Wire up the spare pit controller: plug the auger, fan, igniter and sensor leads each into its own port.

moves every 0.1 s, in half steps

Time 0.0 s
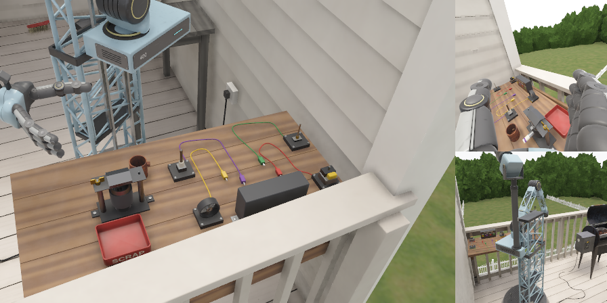C544 R409678459598507480479525406152t500408676i530590678m500590678r470590678e379578527

hold
Ri500503499r500503499
Ri500513494r500513494
Ri500520490r500520490
Ri500528482r500528482
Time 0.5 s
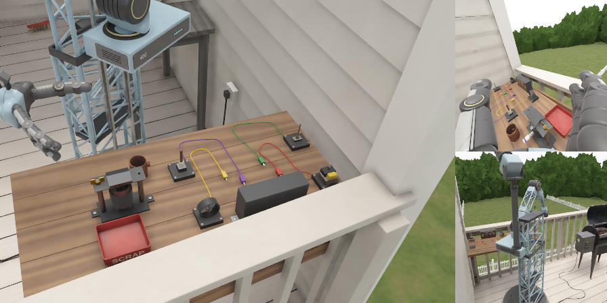C544 R409678459598507479478525406152t500408676i530605672m500590678r470605672e379578527

Ri500522485r500522485
Ri500515489r500515489
Ri500508494r500508494
hold
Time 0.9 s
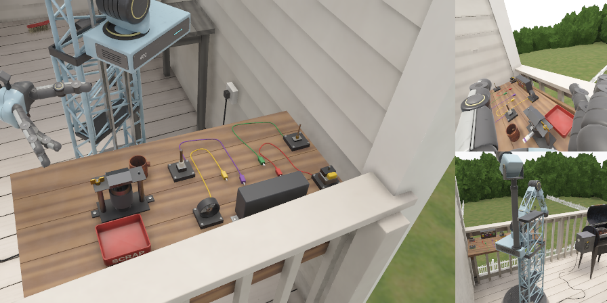C544 R409678459598507479478525406152t500407676i530624657m500590678r470624657e379578527

hold
R508502504498500504500t500504500m500497500
R522506510496502510500t500507500m500493500
R544514523490502518500t500510500m500490500
R565520533482502524500t500511500m500489500
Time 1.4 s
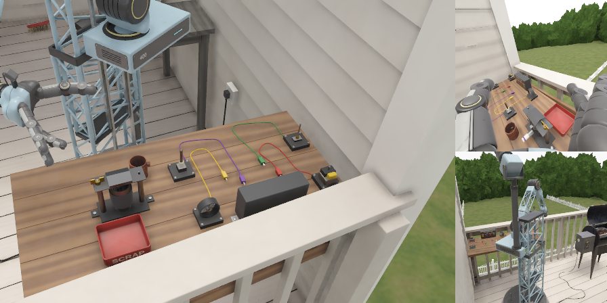C544 R413680461597512478476521405146t500414676i530624658m500583679r470624658e382575529

R581526542475498530500t500510499m500489499
R587530544469496537500t500508499m500489499
R589530546465494543500t500507499m500490499
R591528546461490549500t500506500m500490500
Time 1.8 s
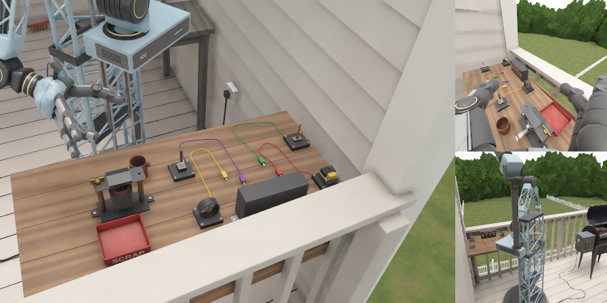C544 R430686469592529475476495403122t500425676i530624658m500569678r470624658e394566538

R591528546461484553500t500507500m500489500
R593528544463478555500t500507500m500488500
R593528544469472553500t500508500m500488500
R593528544473468553500t500509500m500488500
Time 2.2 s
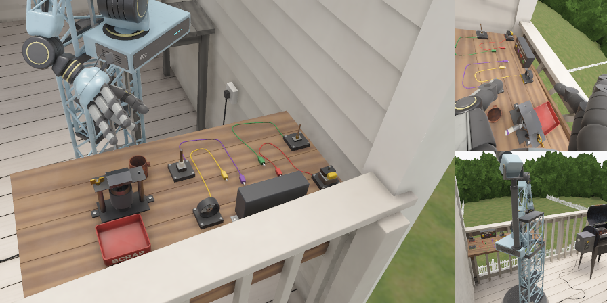C544 R448693479581554477497464407101t500432676i530624658m500556678r470624658e408556552

R591528542477464552500t500509500m500488500
R593528542479458550500t500509500m500488500
R593530542479454546500t500509500m500488500
R593530542477450544500t500509500m500488500
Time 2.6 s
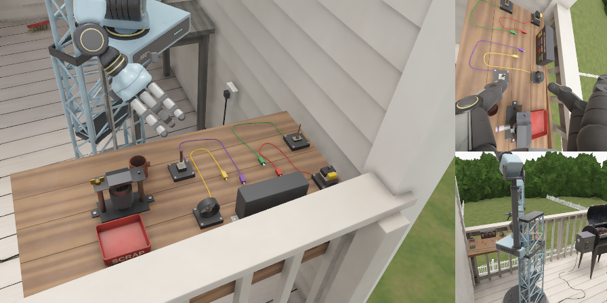C544 R466700487563576487536456418078t500441676i530624658m500543678r470624658e419552563

R593530544475446542500t500510500m500488500
R593530544473442539500t500509500m500488500
R587530542475444534500t500510500m500489500
R577526535475450528500t500511500m500495500
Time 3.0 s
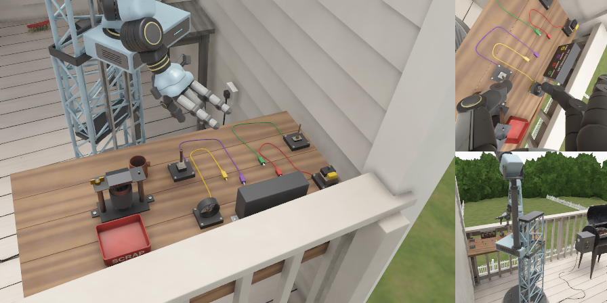C544 R484706496544589494575459448055t500451676i530624658m500529678r470624658e428551565

R567522533478456526500t500512500m500496500e532502501
R557520529480464522500t500512500m500496500e532502501
R548518523482470518500t500512500
R540518519486474516500t500512499
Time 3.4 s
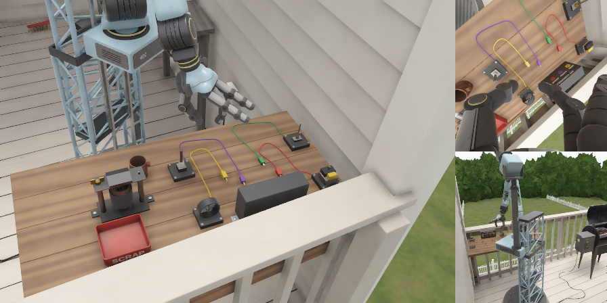C544 R495711502532594491591467476037t500464676i530624658m500524678r470624658e435552565

R538518519486474514500t500502499m500498499
R538518519486476514500t500512496i500499501m500481493r500499501
R534520517486478514500t500502500i500501499m500500501r500501499
R532520513488482512500t500503501m500503502
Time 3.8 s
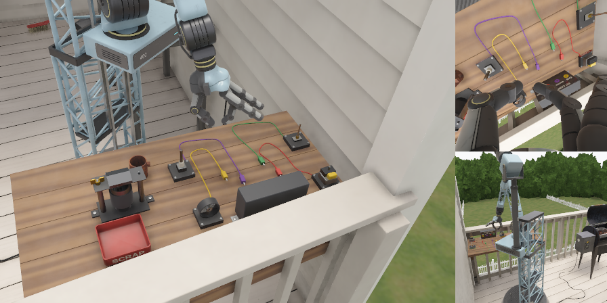C544 R502715505524596487597475496017t500473674i530623658m500513674r470623658e444553566

R530522511488484512500t500501502
R530524509490484512500t500504499i500501499m500494498r500501499
R530524511488482512500t500502500i500502498m500502500r500502498
R530524509488484512500
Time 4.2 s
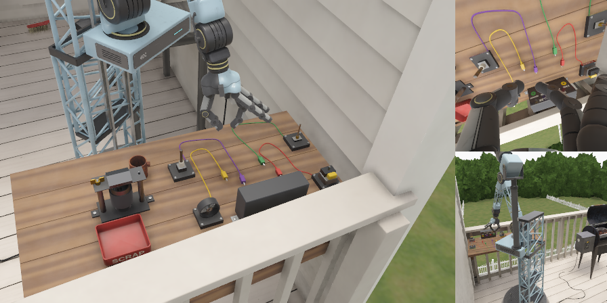C544 R508720507519597482598483509020t500475675i530623659m500517677r470623659e454555567

R528528507488484510500t500500501
R528534503486486510500
R526538500486486510500
R528538503486486512500
